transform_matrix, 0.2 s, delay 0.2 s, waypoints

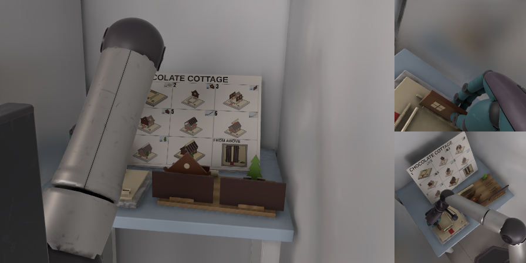R 568 223 68, -1 7 -100, -6 100 7, 3, tips 15 37 124, 24 55 126, 6 56 125, -10 43 56, -22 41 51. Base. Camera -307 -244 430, 94 18 -28, 19 -98 2
matrix: -0.998 -0.063 -0.013 0.568 -0.064 0.995 0.071 0.223 0.009 0.072 -0.997 0.068; gripper: 0.003; thumb: 0.015 0.037 0.124; index: 0.024 0.055 0.126; middle: 0.006 0.056 0.125; ring: -0.010 0.043 0.056; little: -0.022 0.041 0.051
base: 0.000 0.000 0.000

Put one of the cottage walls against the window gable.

matrix: -0.998 -0.063 -0.014 0.568 -0.064 0.995 0.070 0.223 0.009 0.071 -0.997 0.069; gripper: 0.017; thumb: 0.015 0.028 0.125; index: 0.025 0.066 0.126; middle: 0.007 0.065 0.126; ring: -0.010 0.042 0.058; little: -0.022 0.040 0.052
